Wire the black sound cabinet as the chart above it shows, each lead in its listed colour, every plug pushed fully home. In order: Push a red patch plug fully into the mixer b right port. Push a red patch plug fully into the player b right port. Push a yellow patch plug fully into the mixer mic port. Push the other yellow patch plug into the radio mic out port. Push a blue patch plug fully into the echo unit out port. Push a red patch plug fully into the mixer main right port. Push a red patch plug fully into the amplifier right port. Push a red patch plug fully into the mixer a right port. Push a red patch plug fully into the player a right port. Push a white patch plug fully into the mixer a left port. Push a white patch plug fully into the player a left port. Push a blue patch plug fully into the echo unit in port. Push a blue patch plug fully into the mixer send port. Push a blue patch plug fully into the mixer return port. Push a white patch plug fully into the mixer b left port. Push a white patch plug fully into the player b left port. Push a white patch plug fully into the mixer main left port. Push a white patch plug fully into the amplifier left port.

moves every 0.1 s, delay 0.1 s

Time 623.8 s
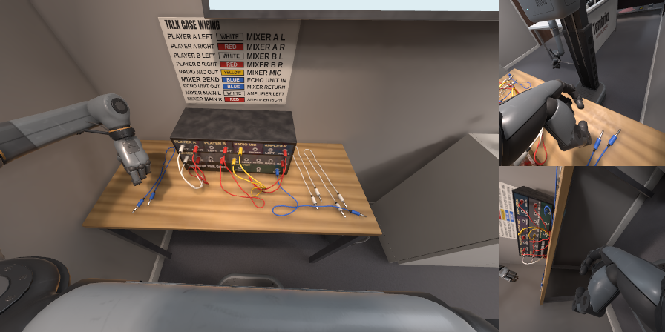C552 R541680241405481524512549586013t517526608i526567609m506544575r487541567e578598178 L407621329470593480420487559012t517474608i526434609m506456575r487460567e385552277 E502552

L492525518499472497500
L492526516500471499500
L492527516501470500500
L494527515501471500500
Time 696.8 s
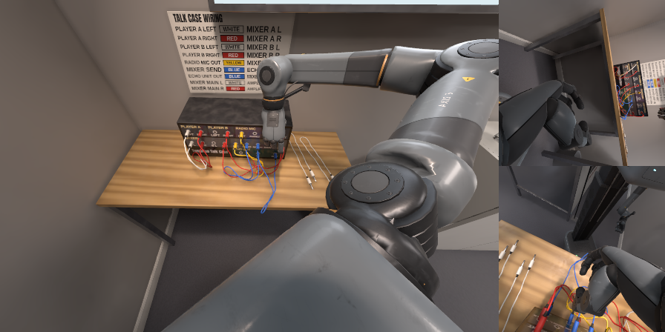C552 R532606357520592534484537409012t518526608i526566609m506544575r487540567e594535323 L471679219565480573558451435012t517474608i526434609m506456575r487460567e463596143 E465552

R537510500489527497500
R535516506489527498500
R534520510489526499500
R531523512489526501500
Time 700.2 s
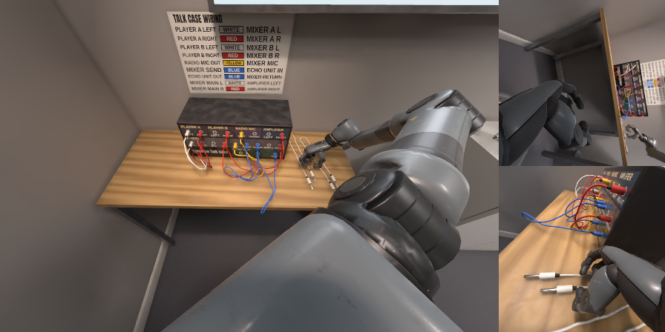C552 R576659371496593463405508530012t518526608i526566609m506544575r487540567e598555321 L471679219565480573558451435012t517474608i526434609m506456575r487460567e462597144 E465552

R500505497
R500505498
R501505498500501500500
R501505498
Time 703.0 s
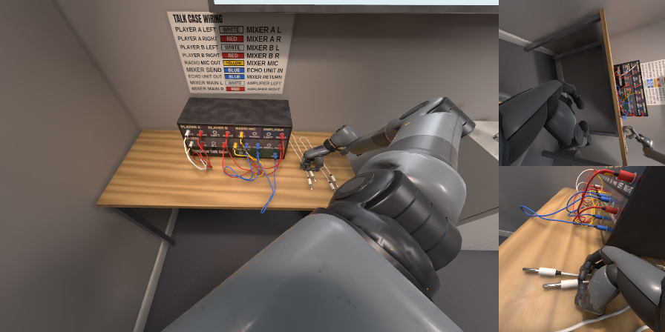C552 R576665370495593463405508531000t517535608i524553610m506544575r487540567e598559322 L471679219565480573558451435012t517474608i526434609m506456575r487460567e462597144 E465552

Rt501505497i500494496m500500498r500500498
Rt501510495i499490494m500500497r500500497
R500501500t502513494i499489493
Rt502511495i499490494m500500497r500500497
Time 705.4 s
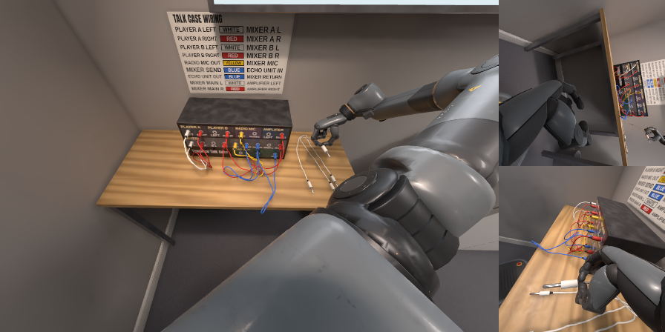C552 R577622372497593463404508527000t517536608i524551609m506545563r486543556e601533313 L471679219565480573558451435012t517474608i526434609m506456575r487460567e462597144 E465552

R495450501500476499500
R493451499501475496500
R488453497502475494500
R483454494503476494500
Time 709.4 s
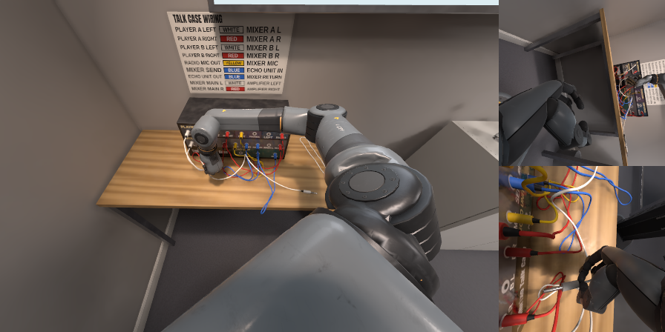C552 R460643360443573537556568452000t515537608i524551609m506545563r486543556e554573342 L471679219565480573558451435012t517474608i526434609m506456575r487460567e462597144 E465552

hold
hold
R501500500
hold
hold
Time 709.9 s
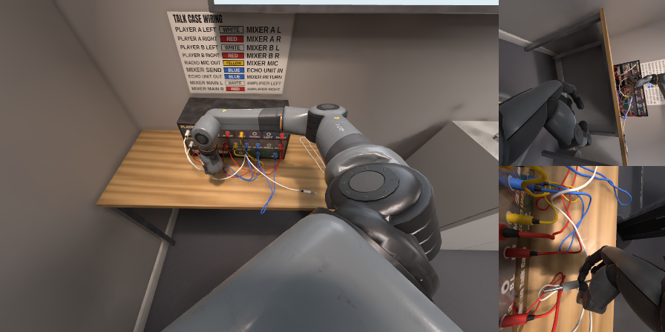C552 R460643360443573537556568452000t515537608i524551609m506545563r486543556e554573342 L471679219565480573558451435012t517474608i526434609m506456575r487460567e462597144 E465552

hold
R500494501498502500500
R500488502496504501500
R500486504496504501500
R500487507496503501500
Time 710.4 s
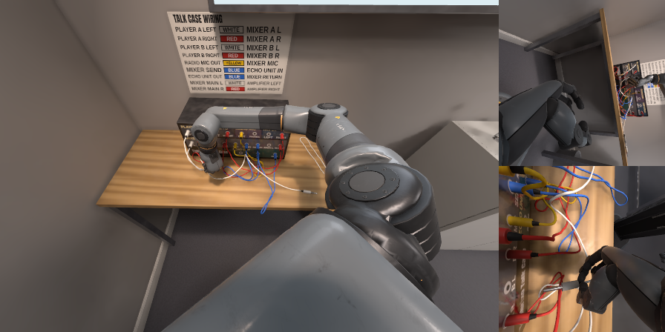C552 R460640360443574536553566447000t515537608i524551609m506545563r486543556e554572342 L471679219565480573558451435012t517474608i526434609m506456575r487460567e462597144 E465552

R499491510496503501500
R499495512496504501500
R499498513495504501500
R499501513496504501500
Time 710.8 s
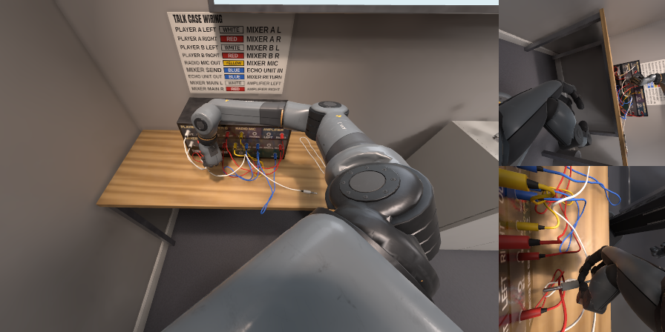C552 R460636364444576535550564442000t515537608i524551609m506545563r486543556e554572342 L471680219565480573558451435012t517474608i526434609m506456575r487460567e462597144 E465552

R499506510
R499510507499501500500
R500513504
R500512501
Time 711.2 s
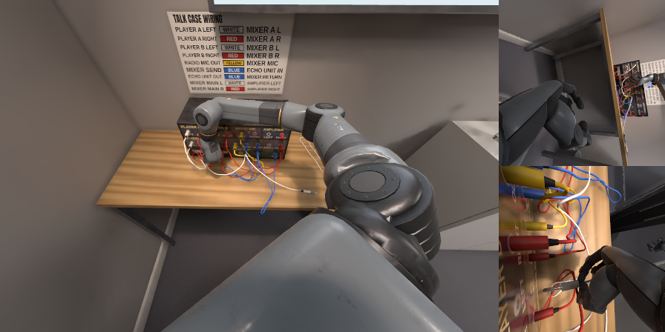C552 R459639369445577534548562437000t515537608i524551609m506545563r486543556e552573342 L471679219565480573558451435012t517474608i526434609m506456575r487460567e462597144 E465552

R500508500
hold
hold
hold
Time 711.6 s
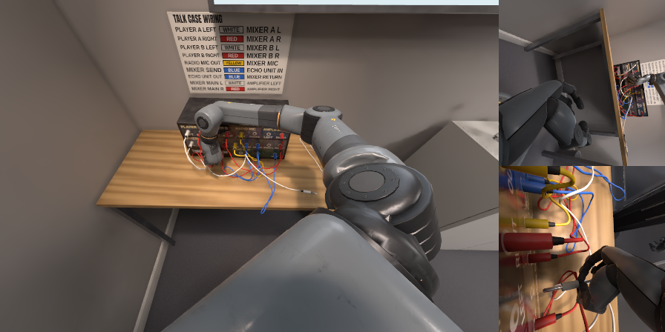C552 R459642369445577533547561437000t515537608i524551609m506545563r486543556e551575341 L471680219565480573558451435012t517474608i526434609m506456575r487460567e462597144 E465552

R501500502501499500500
R501500504
R501499507
R501499508
R501499508
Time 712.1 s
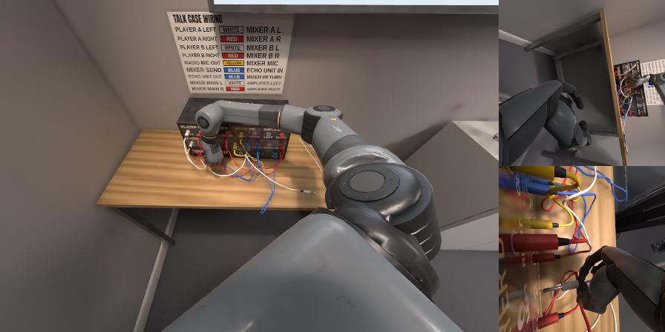C552 R460642371445576534548562438000t515537608i524551609m506545563r486543556e551574342 L471680219565480573558451435012t517474608i526434609m506456575r487460567e462597144 E465552

R501499507
R502497506500500499500
R503496505500500498500
R502497503
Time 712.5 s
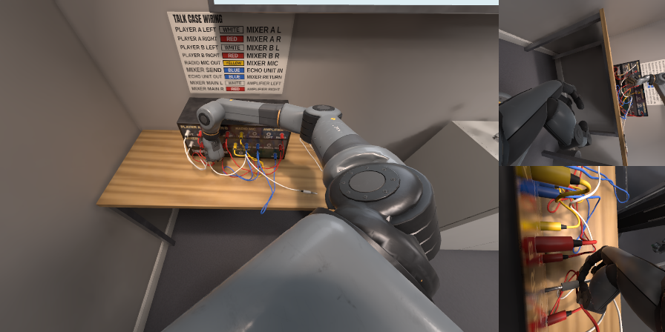C552 R461641374445577534548562438000t515537608i524551609m506545563r486543556e551574342 L471679219565480573558451435012t517474608i526434609m506456575r487460567e462597144 E465552

hold
hold
R501499502
R501499507
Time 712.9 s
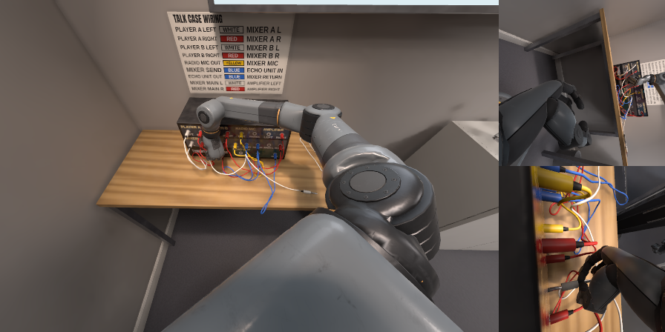C552 R461641375446577534549561438000t515537608i524551609m506545563r486543556e550573342 L471679219565480573558451435012t517474608i526434609m506456575r487460567e462597144 E465552

R500500510
R500500510
R501500510t503508496i499492495
R500500509t503509496i499491495
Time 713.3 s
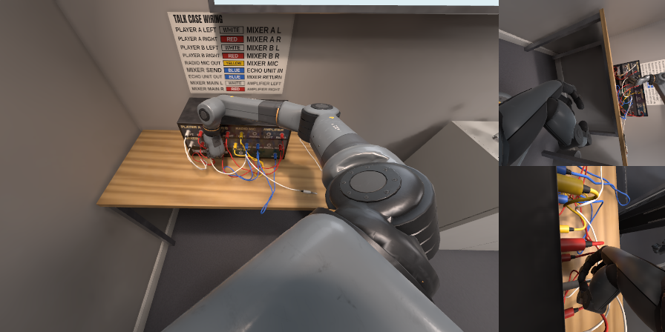C552 R461641378446578533549561438000t515537608i524551609m506545563r486543556e549573342 L471680219565480573558451435012t517474608i526434609m506456575r487460567e462597144 E465552

R500500511t504510495i499490493
R501500512t504510495i499488493
R501500513t504511494i499487492
R500500513
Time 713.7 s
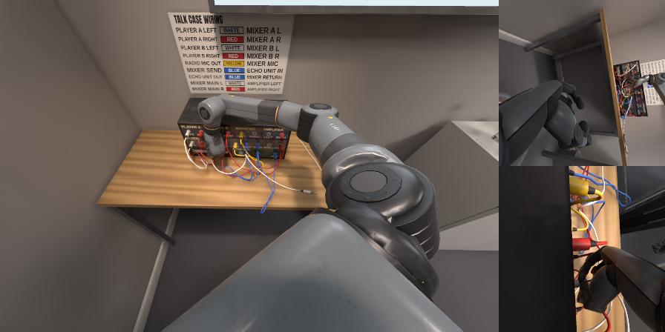C552 R461641380446578533549561438000t514539608i524552610m506545563r486543556e548573343 L471680219565480573558451435012t517474608i526434609m506456575r487460567e462597144 E465552

R500500510
R500500509
R501500509
R501500510501501500500
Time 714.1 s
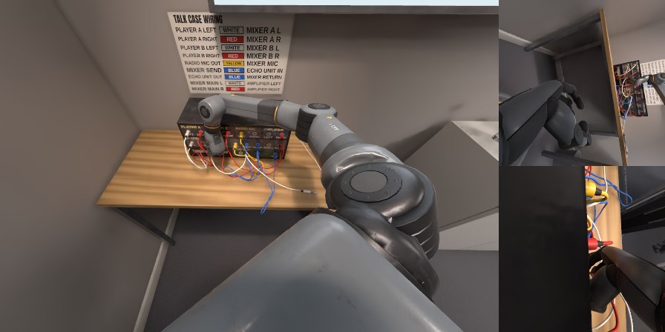C552 R461641381446578533549561438000t514539608i524552610m506545563r486543556e548573343 L471680220565480573558451435012t517474608i526434609m506456575r487460567e462597145 E465552

R501500512
R501501513
R501501513
hold
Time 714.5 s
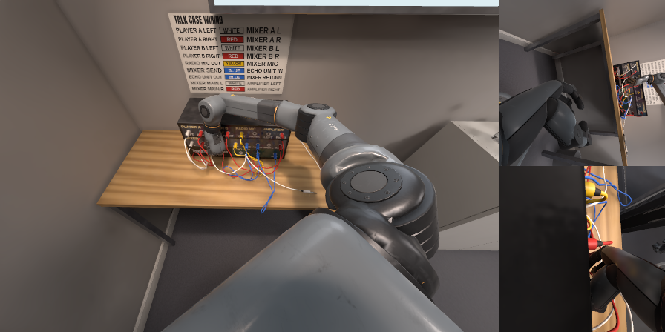C552 R461641382447578533549560437000t514539607i524553610m506545563r486543556e547573343 L471680220565480573558451435012t517474608i526434609m506456575r487460567e462597145 E465552

R501501514501501501500
hold
R501501514
R502501512
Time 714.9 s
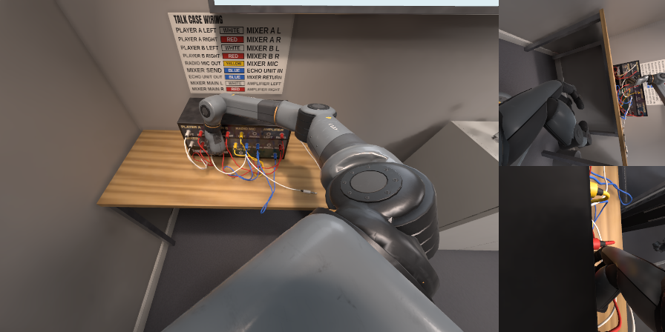C552 R461641383447578534548561437000t512541606i524554611m506545563r486543556e547573343 L471680220565480573558451435012t517474608i526434609m506456575r487460567e462597145 E465552

hold
R502501511501501500500
hold
hold
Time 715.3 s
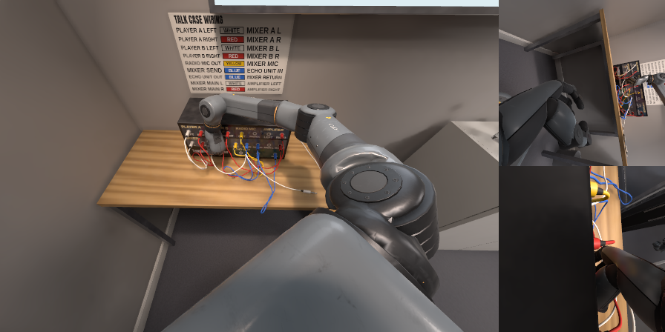C552 R461641383447578534548561436000t512541606i524554611m506545563r486543556e547573343 L471680220565480573558451435012t517474608i526434609m506456575r487460567e463597145 E465552

R501502500i499485490
R502502498t505503498i499491493m500499503r500499503
Rt503494501i500504497m500498507r500499505
Rt502488502i501513499m500499507r500497507
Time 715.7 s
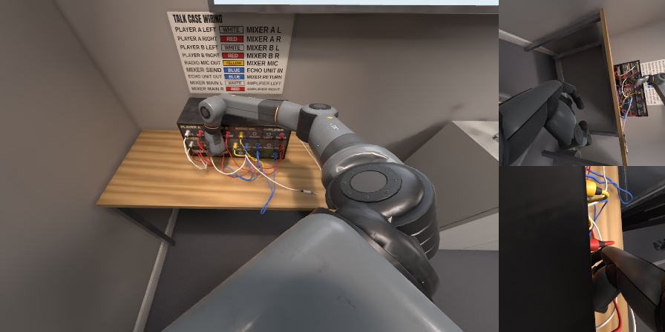C552 R461641381447577535547561437000t513540606i524552610m506544565r487542557e548573342 L471679219565480573558451435012t517474608i526434609m506456575r487460567e463597143 E465552

R500500500t503486502i501515499m500499508r500498507
R502499500t503487502i501514500m500500506r500500506
R508490495t505492501i501509500r500500504
R515479486500501499500t502499500m500501502
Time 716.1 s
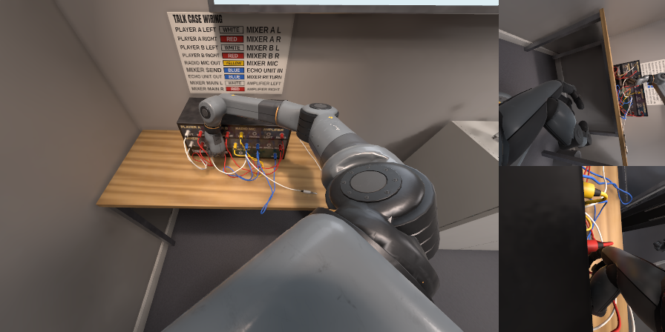C552 R462640381447577535548561437013t516525608i526567608m506543574r487540566e549573342 L471680219565480573558451435012t517474608i526434609m506456575r487460567e463597144 E465552

R517472470500509496500
R515467458499518492500t499502499
R509457461498524488500i500497500
R506449472496526487500i500496500
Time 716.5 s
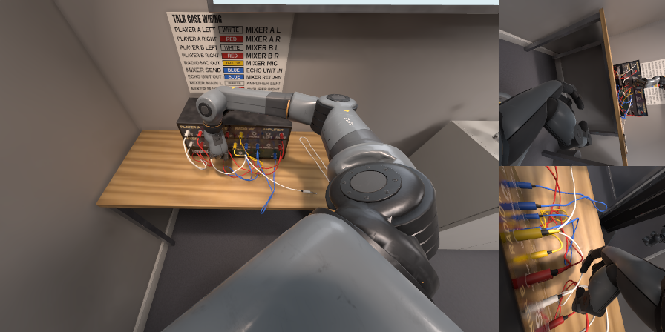C552 R469628368460581543540557429015t517526608i526571609m506544575r487540567e557567343 L471679219565480573558451435012t517474608i526434609m506456575r487460567e462597144 E465552

R516448482494527488500i499496500
R531456488493527488500
R547470489492528489500
R556485488492528490500
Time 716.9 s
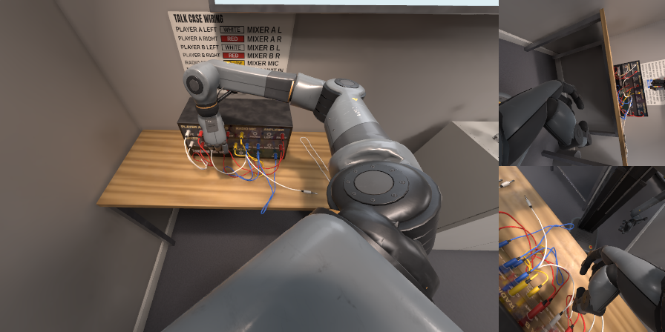C552 R480608360494589546518546413013t517526607i526567609m506544575r487540567e557559344 L471680219565480573558451435012t517474608i526434609m506456575r487460567e463597144 E465552

R560496487490527491500
R560500487489527491500
R561502487488527492500
R562503487488528494500
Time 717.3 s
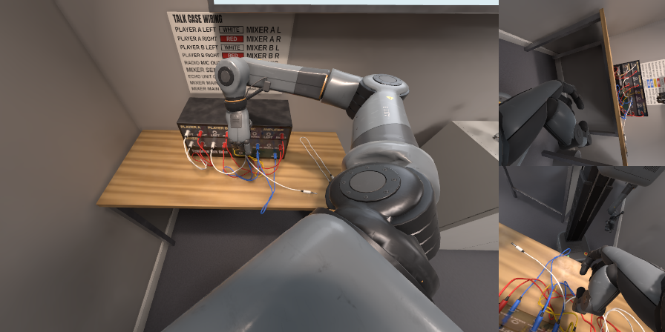C552 R510606354524593527482531407012t517526607i526567609m506544575r487540567e580553336 L471679219565480573558451435012t517474608i526434609m506456575r487460567e463597144 E465552

R562504487487528495500
R562505487487527496500
R561507487487524498500
R560511488487520499500
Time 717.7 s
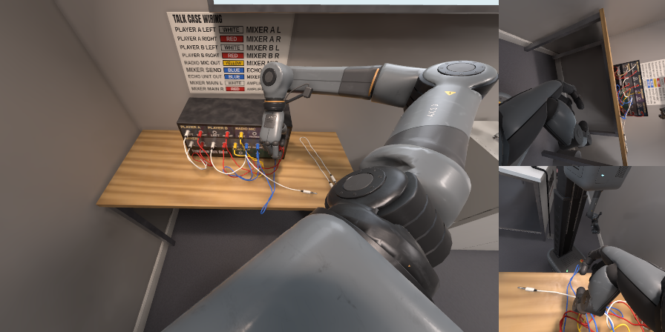C552 R534608348534594501451519415012t517526607i526567609m506544575r487540567e593543325 L471679219565480573558451435012t517474608i526434609m506456575r487460567e462597144 E465552

R557519488490511499500
R552529489494503499500
R536544493
R519556497499500500500
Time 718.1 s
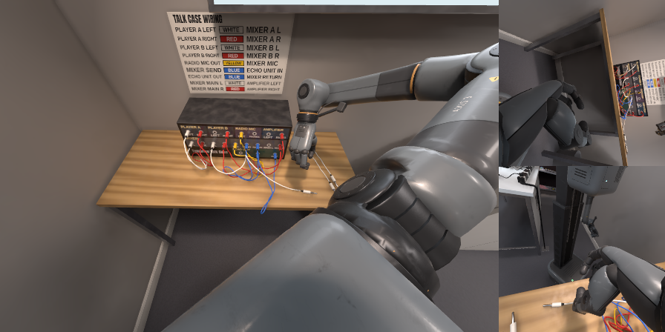C552 R557618343534593485440509421012t517526607i526567609m506544575r487540567e599530314 L471680219565480573558451435012t517474608i526434609m506456575r487460567e462597144 E465552

R507561500
R502561501
R499554501
R499547500
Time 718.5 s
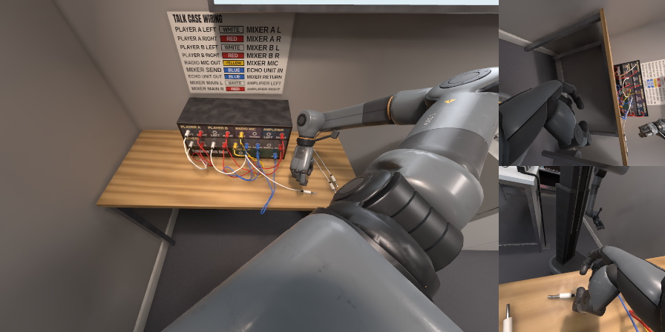C552 R561644342534593484440508421012t517526607i526567609m506544575r487540567e600544319 L471679219565480573558451435012t517474608i526434609m506456575r487460567e462597143 E465552

R499536500e494522507
R499527500e494515506
R499514501e497509503
hold
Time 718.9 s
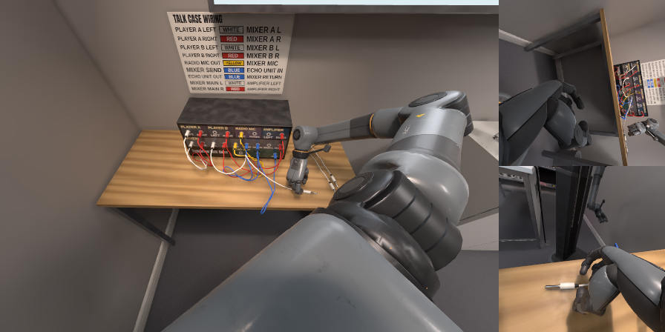C552 R560658342534593484440508421012t517526607i526567609m506544575r487540567e597556322 L471680219565480573558451435012t517474608i526434609m506456575r487460567e462597144 E465552

hold
hold
hold
hold
R500502499500501500500
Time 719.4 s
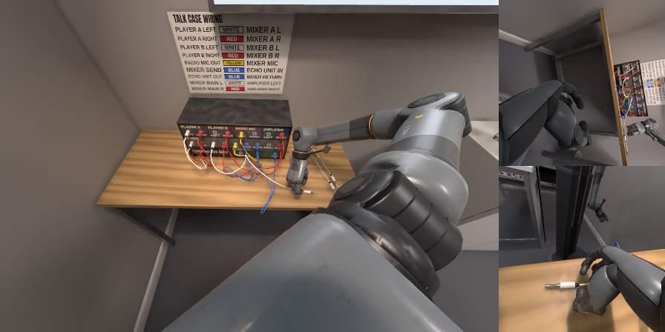C552 R560659342534593484440508420012t517526607i526567609m506544575r487540567e597556323 L471679219565480573558451435012t517474608i526434609m506456575r487460567e462597144 E465552

R500504498500502500500
R500505497500502500500
R500505497500502500500
R500505497499502500500
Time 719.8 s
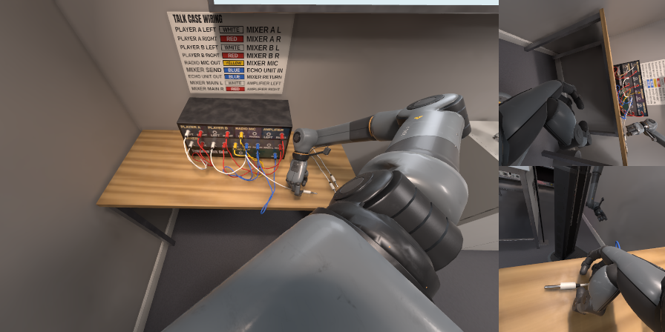C552 R560660341533593483438508422012t517526607i526567609m506544575r487540567e597557322 L471679219565480573558451435012t517474608i526434609m506456575r487460567e462597144 E465552

R500506498499502500500
R500506499
R500506499500501500500
R500505499
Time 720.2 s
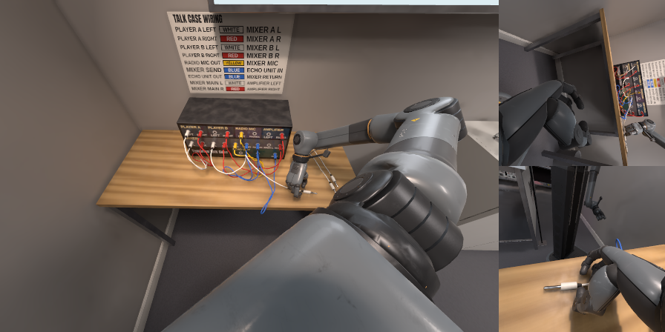C552 R560663340533593482436508423012t517526607i526567609m506544575r487540567e597559322 L471679219565480573558451435012t517474608i526434609m506456575r487460567e462597144 E465552

R500505499
R500506500
R500506500
R500506500
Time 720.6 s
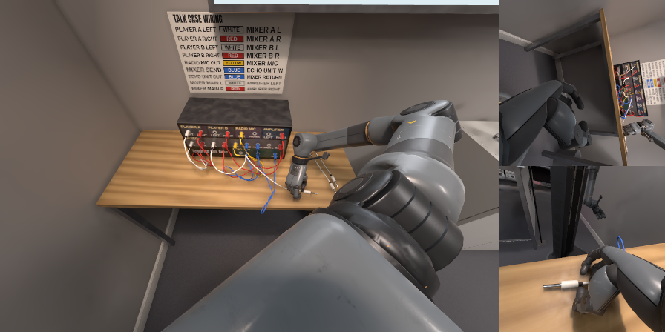C552 R560665340533593482436508424012t517526607i526567609m506544575r487540567e597560323 L471679219565480573558451435012t517474608i526434609m506456575r487460567e462597144 E465552

R500500500t500499500
Rt501503499i500496499m500500498r500500498
Rt501507498i499493497m500500497r500500497
Rt501509498i499491497
